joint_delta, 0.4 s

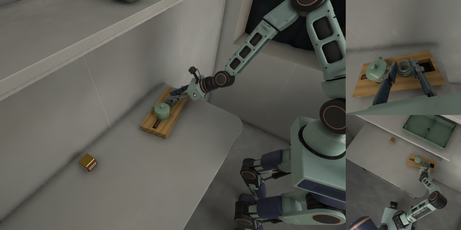R joints 50 46 38 123 2 -31 145, 635 -115 82, 80 0 -60, 0 -100 1, 40. Torso joints 353. Camera 378 553 748, 24 -62 -75, -94 -35 -1

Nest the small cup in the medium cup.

R499505498499499497498489
